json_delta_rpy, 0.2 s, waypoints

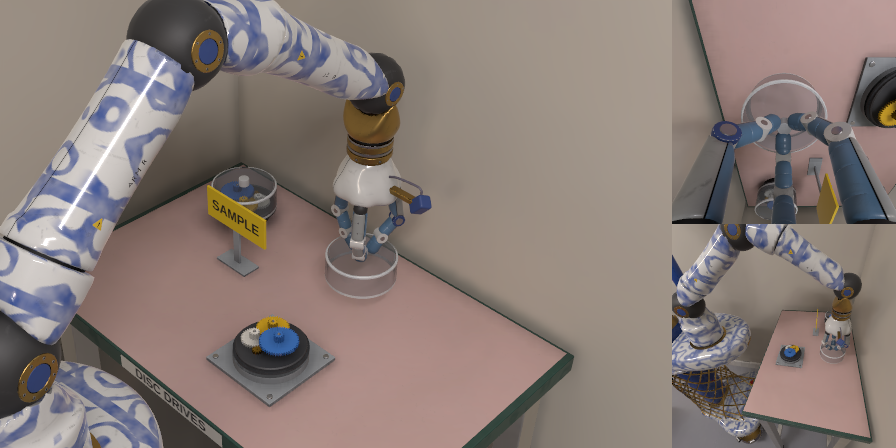R 612 -26 90, -1 1 -100, -81 59 1, 11, tips 0 -13 146, 12 6 146, -13 6 146. Base. Camera -305 -636 939, 65 47 -59, 60 -80 3

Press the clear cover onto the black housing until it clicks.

{"arm": {"position": {"x": -4.3, "y": 0.1, "z": 14.7}, "grip": 0.00, "thumb": {"thumb_x": 0.0, "thumb_y": 6.1, "thumb_z": -2.7}, "index": {"index_x": -10.5, "index_y": -5.5, "index_z": -5.2}, "middle": {"middle_x": 10.5, "middle_y": -4.3, "middle_z": -5.0}}, "base": {"forward": 0.1, "left": 0.2, "turn_left": 0.0}}
